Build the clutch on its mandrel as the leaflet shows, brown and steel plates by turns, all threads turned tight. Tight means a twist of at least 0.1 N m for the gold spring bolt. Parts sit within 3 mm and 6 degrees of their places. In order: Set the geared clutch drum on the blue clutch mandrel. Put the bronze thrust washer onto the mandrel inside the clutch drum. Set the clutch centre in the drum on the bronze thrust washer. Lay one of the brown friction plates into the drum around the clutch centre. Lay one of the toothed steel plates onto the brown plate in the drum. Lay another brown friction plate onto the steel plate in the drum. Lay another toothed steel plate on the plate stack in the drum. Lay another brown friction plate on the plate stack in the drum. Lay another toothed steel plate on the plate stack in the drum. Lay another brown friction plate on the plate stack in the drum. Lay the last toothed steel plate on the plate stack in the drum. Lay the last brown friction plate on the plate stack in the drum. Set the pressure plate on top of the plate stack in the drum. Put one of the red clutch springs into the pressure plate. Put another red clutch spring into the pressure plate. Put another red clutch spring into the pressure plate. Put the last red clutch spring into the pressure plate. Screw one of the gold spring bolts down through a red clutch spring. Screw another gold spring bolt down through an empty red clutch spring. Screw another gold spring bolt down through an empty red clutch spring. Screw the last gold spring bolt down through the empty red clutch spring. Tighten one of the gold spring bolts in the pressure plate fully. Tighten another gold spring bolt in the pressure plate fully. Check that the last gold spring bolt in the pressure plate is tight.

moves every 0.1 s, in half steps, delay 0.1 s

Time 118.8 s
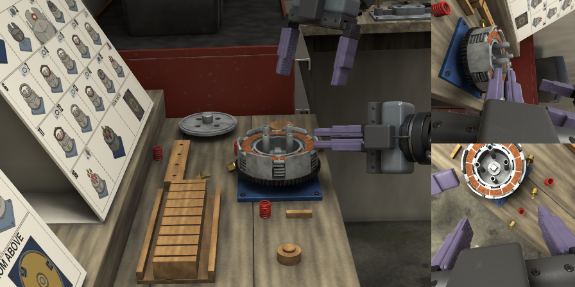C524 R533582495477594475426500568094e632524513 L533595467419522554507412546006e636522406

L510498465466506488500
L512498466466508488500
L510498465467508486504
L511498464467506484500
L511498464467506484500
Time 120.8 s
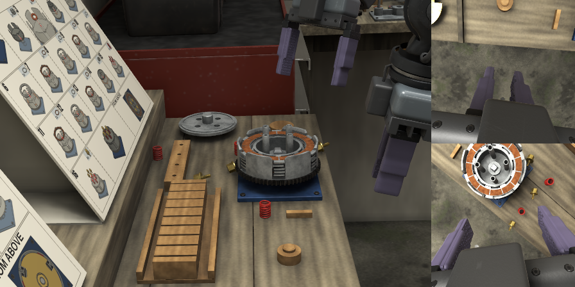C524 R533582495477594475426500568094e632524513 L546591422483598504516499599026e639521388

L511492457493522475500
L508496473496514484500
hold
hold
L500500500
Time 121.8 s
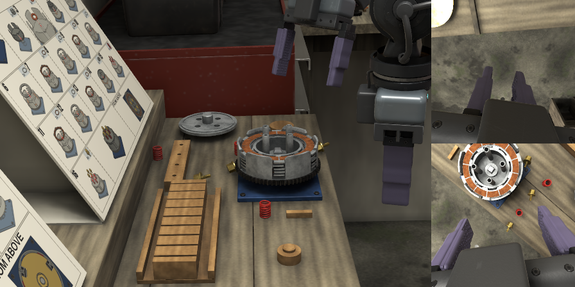C524 R530582497477594475426500568094e628524515 L545590415501600500530499595030e632522397

B543479501
B537481501
B525487500
B510495500
hold
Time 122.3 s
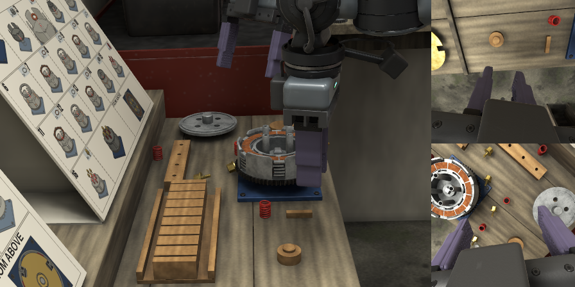C524 R508581509477594475426500568094e607524526 L524590427500600501530499595030e612522409

hold
hold
hold
hold
R487514517504514495493
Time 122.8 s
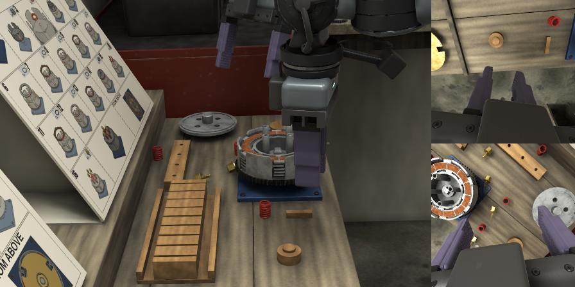C524 R509582509477594475426500568094e607524526 L524590427500600500530499595030e612522408

R475528534506528487500
R471532542506532485500
R470532537508532486493
R472532538509532484500
R472530540508532486493
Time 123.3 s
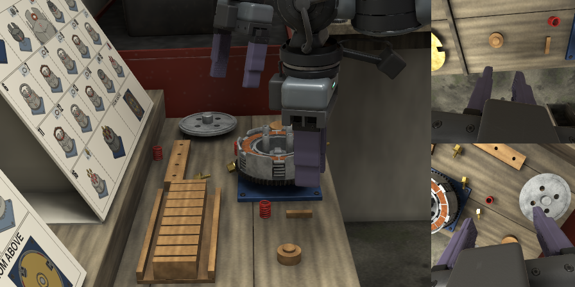C524 R503589517482597484444503583080e600525532 L524590427500600500530499595030e612522408

R472530538508532486500
R474532540508532486493
R472530538508532486500
R475532536508530486493
R479536529505526489500
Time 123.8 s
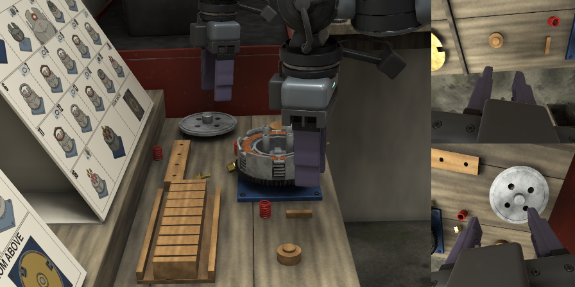C524 R495597527494600496472502596066e586524537 L524590427500600500530499595030e612522408

R484538520504520493493
R492524512504510495500
R496506505501502498493
R500500500
R501500498500500500495
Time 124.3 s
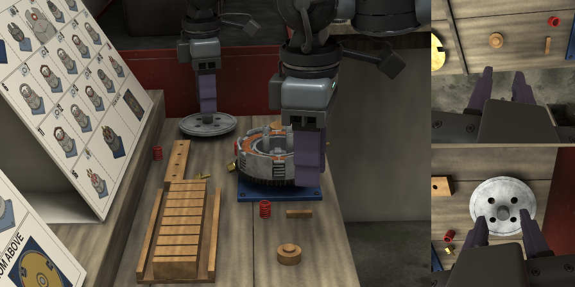C524 R491604533500600500487500599045e577522539 L524590427500600500530499595030e612522408

R501504498
R500520500
R502532501
R500524500
hold
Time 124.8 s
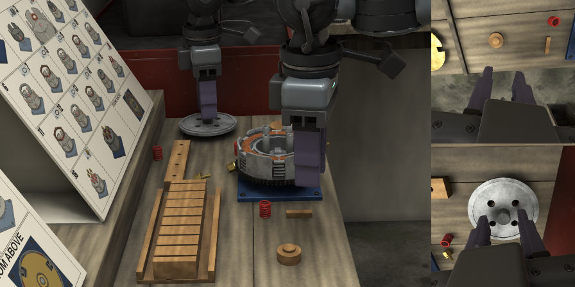C524 R491608532500600500487500599040e575522539 L524590427500600500530499595030e612522408

R500500500
R502500501499500502460
hold
R500500500
hold
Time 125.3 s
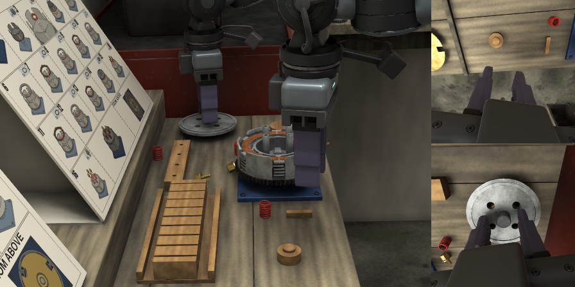C524 R492610532500600500487500599040e576522539 L524590427500600500530499595030e612522408

hold
hold
R501494498
R505472489
R511448476
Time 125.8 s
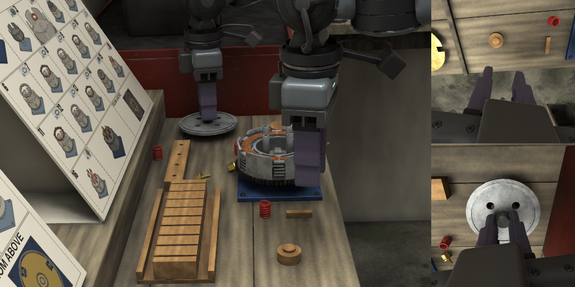C524 R492608532500600500487500599019e576522539 L524590427500600500530499595030e612522408

R521438458
R530438440
R533442430
R534450429
R537462425
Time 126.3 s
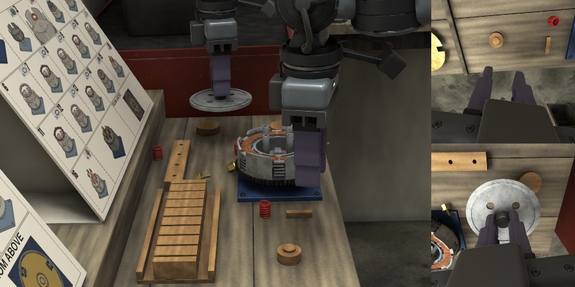C524 R499592517499600500487500599019e586524535 L524590427500600500530499595030e612522408

R540476420501502498500
R541490416
R542498414
R542502414
R542504414
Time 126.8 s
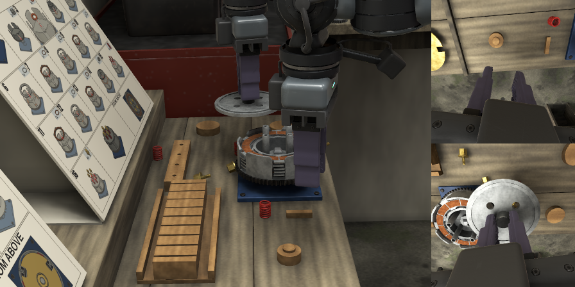C524 R510588494500600501488499599019e591525534 L524590427500600500530499595030e612522408

R541506418
R536508427
R521504456
hold
R500500500500502500500
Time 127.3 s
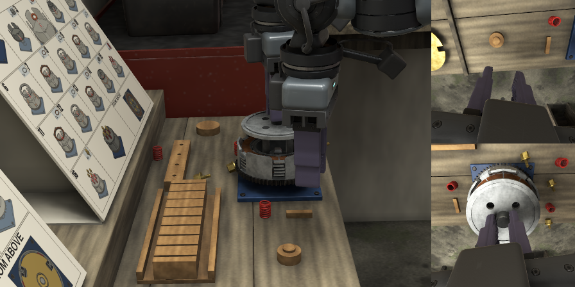C524 R519589477500600500488500599019e591524531 L524590427500600500530500595030e612522408

R500500500
hold
hold
R499504502
R500510500
R500514500498500501500
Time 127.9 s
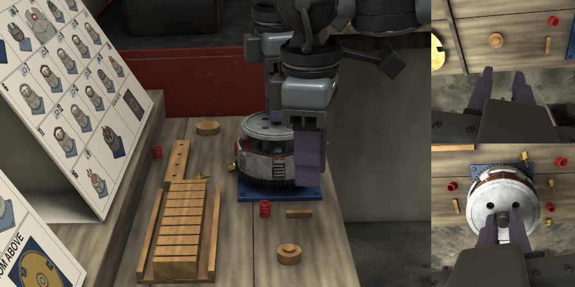C524 R519590477500600500489500599019e591524531 L524590427500600500530499595030e612522408

R500516500
R500516500500500500500
R498514499500500500511
R498508499500500500500
hold
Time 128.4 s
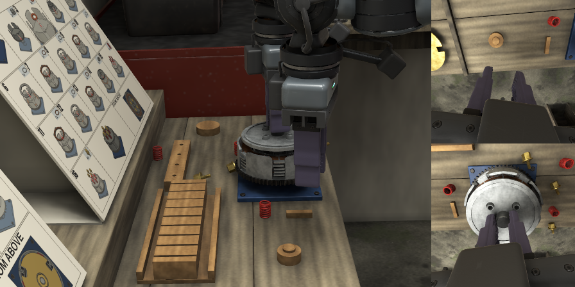C524 R519594477500600500489500599019e591524531 L524590427500600500530499595030e612522408

hold
hold
R502500501
hold
hold
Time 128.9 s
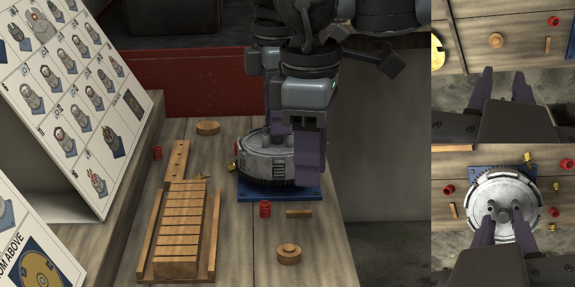C524 R519594477500600500489500599030e591524531 L524590427500600500530499595030e612522408

hold
R486488525
R472480554
R462488579500498500500
R458504588
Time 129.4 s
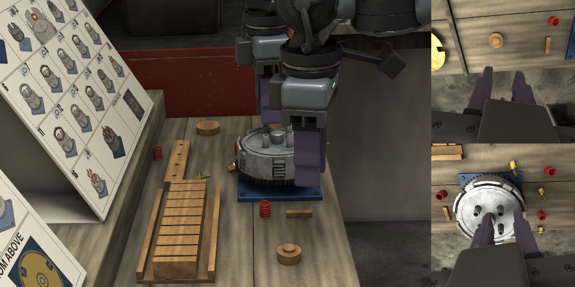C524 R515592485500600500489500599030e591525532 L524590427500600501530499595030e612522408

R459534582502498501500
R466560567
R475572551
R480568538500500500500
R490542520
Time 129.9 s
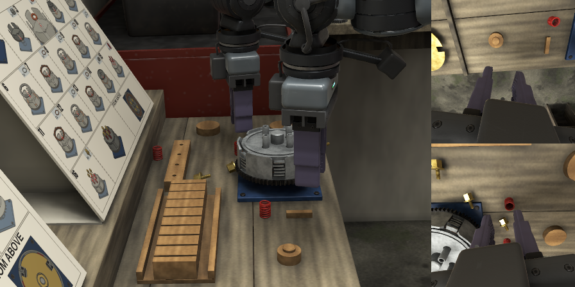C524 R506605504500600500487500599030e588524534 L524590427500600500530499595030e612522408

hold
R500500500
hold
R500502500
R501520498
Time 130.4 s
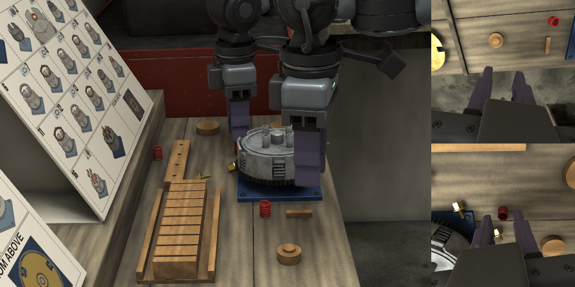C524 R505609506500600500487500599030e585524535 L524590427500600500530499595030e612522408

R500538500
R500528500
hold
hold
R502500501500500500497
hold
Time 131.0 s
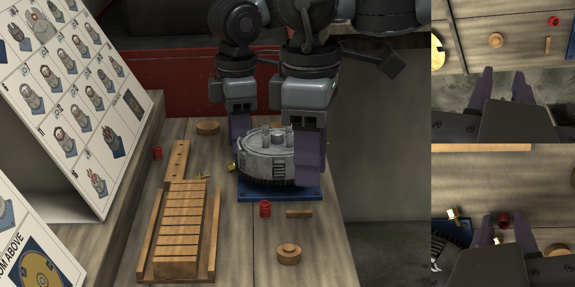C524 R505614505500600500487500599030e583524534 L524590427500600500530499595030e612522408

hold
R499498502500500500497
R499500502500500500497
R500500500500500500497
R501500498500500500497
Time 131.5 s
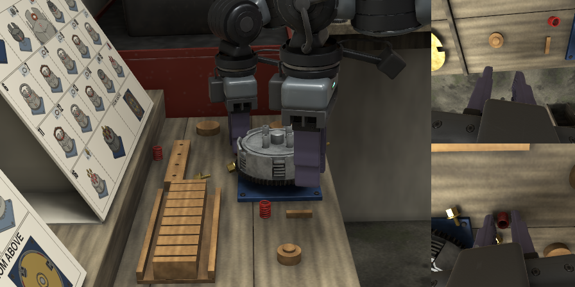C524 R505614506500600500487500599024e583524534 L524590427500600500530499595030e612522408

R501500498500500500497
R500500500500500500497
R500500500500500500497
R500500500500500500497
R500500500500500500497
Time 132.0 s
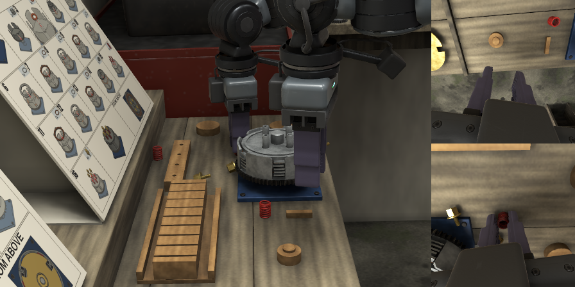C524 R505614506500600500487500599017e583524534 L524590427500600500530499595030e612522408

R500500500500500500497
R500500500500500500497
R500494500500498500497
R500468492500496500497
R503440484500496500500
R507426469500490500497
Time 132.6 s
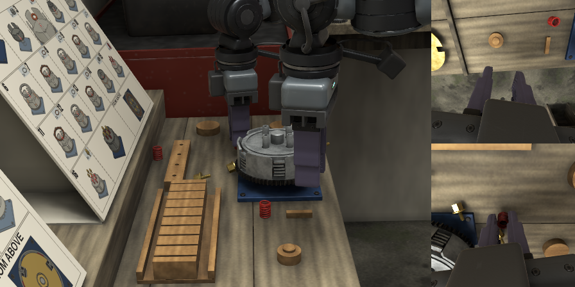C524 R505609504500600500485500599016e584524535 L524590427500600500530499595030e612522408

R511422457500486500500
R510430451500482500500
R510442451501478498500
R512464453501474498500
R510480451500470500500
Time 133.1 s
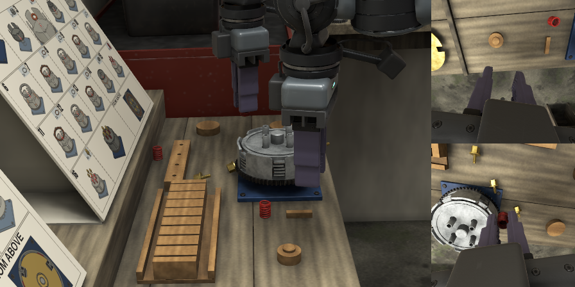C524 R508590492500600500469500595016e588524533 L524590427500600501530499595030e612522408

R511492447500468500500
R513498441500468500500
R516500432498470499500
R517502428498474499500
R510502453500484500500
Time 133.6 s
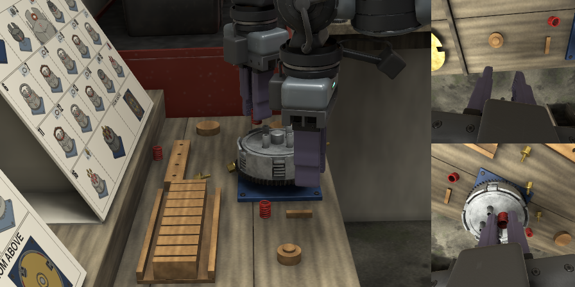C524 R512589476500600500443500582016e585524529 L524590427500600500530499595030e612522408

hold
hold
hold
R507506504
R512514510
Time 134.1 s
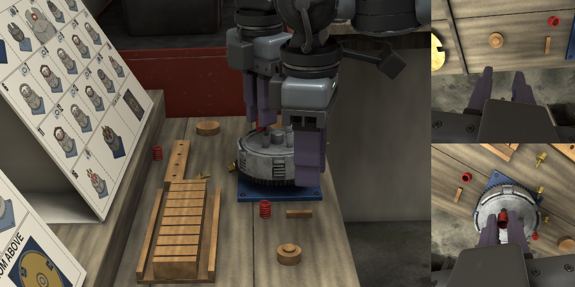C524 R513589472500600500439500579016e583523527 L524590427500600500530499595030e612522408

R510522509
R503524503
R499524498
R500524500500500500510
R500514500500500500506
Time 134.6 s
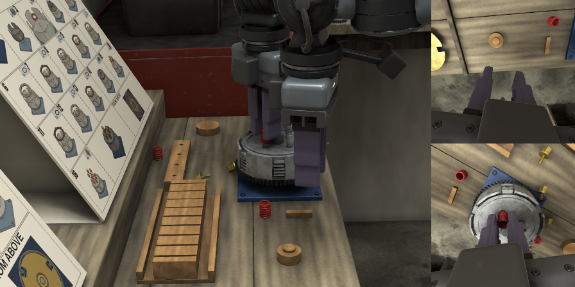C524 R514595473500600500439500579016e584524529 L524590427500600500530499595030e612522408

hold
hold
hold
hold
hold
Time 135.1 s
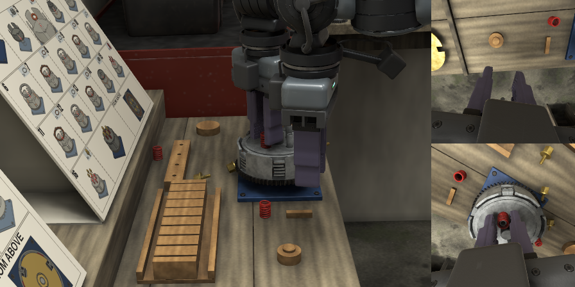C524 R514597473500600500439500579022e583523529 L524590427500600500530499595030e612522408

hold
R507472512500504500500
R514448529500512500503
R523460549500522500500
R528484562500530500504
R532496568501536498500
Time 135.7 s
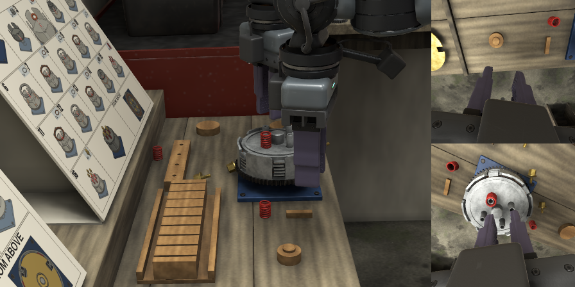C524 R518589481500600500449500586022e590524532 L524590427500600501530499595030e612522409

R533500566501536498506
R530508561500534500500
R527520558500532500500
R521544548500524500500
R516568536500518500500
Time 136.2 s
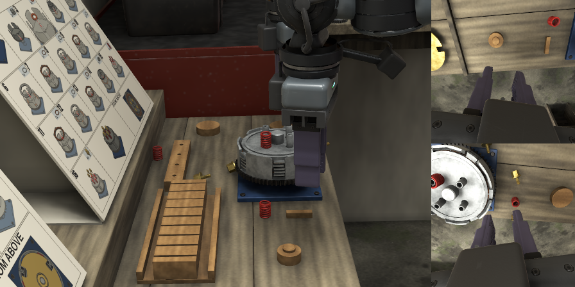C524 R526592498500600499479501598028e605524539 L524590427500600501530499595030e612522409

R513580527502512501500
R507576519502506501500
R503546509
hold
hold
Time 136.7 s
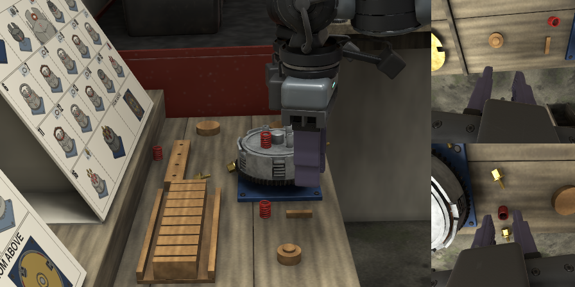C524 R528609504500600500487500599028e605524541 L524590427500600500530499595030e612522408

hold
R500520500
R500538500500500500497
R500528500
hold
R500502500
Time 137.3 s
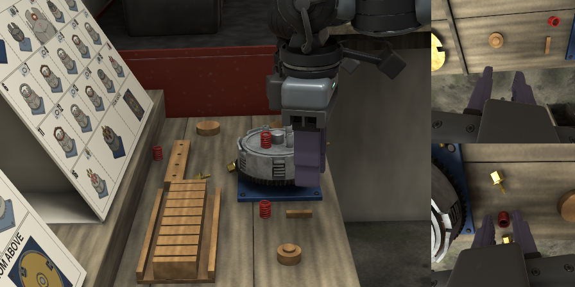C524 R528614504500600500487500599028e603524541 L524590427500600500530499595030e612522408

R500500500500500500497
hold
R500500500500500500497
hold
R500500500500500500497
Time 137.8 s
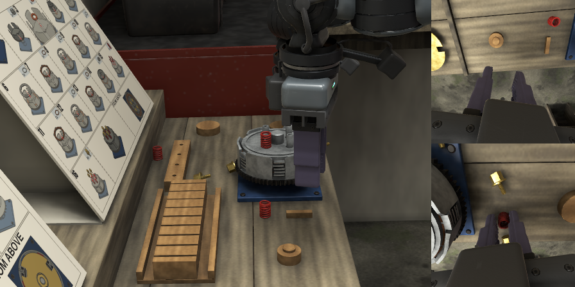C524 R528614504500600500487500599019e603524541 L524590427500600500530499595030e612522408

hold
R500500500500500500497
hold
R500494500500500500497
R499468496500498500497
R497438489500496500497
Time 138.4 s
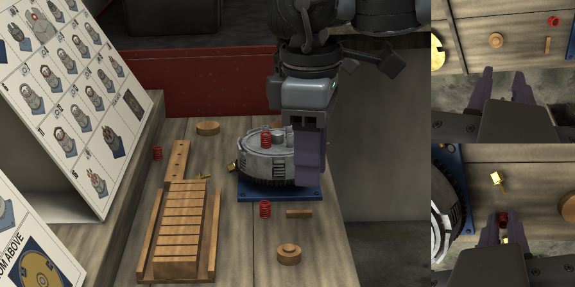C524 R528613504500600500487500599016e603524541 L524590427500600500530499595030e612522408

R494420479500492500500
R491414472500486500497
R491420468500482500500
R491432466500480500500
R491454466500476500500
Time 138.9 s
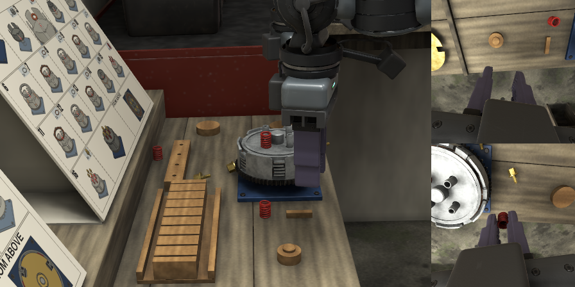C524 R527593498500600500477500597016e605524541 L524590427500600501530499595030e612522408

R491474468501472498500
R489490466501468498500
R489502459498466499500
R487514450498468499500
R487520446500472500500
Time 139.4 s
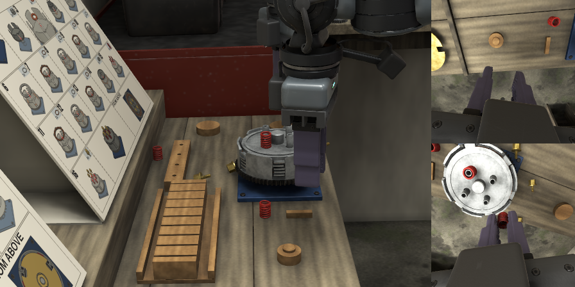C524 R524586488500600500451500587016e600525537 L524590427500600500530499595030e612522408

R490512464500482500500
R497504489
hold
hold
R505506506
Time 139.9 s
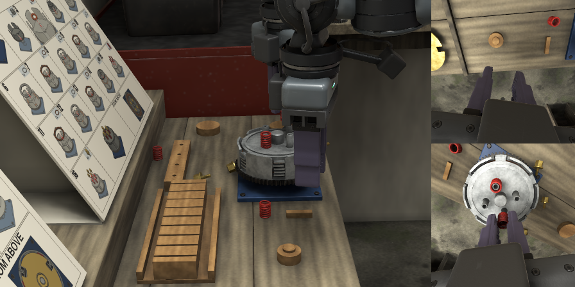C524 R522589480501600500439500579016e594525534 L524590427500600500530499595030e612522408

R510516509499500502500
R508522507
R503524503
R500524500
R500524500500500500506
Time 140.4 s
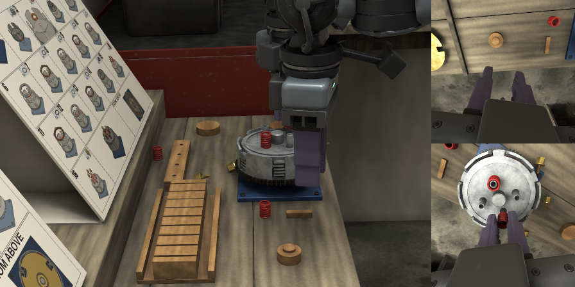C524 R524593481500600500439500579016e595525536 L524590427500600500530499595030e612522408

R500514500
hold
hold
hold
hold
R483474508500504500500
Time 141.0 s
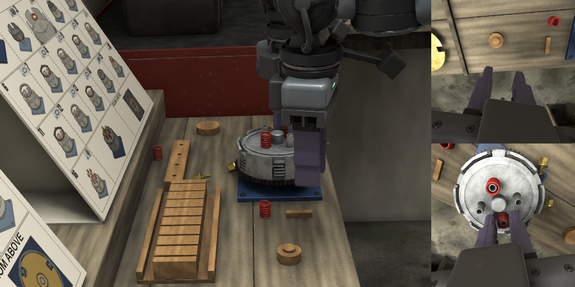C524 R524597481500600500439500579022e594525536 L524590427500600500530499595030e612522408

R464448515500510500500
R441442524500516500500
R426450532500522500500
R425462534500526500500
R430472532502530499500
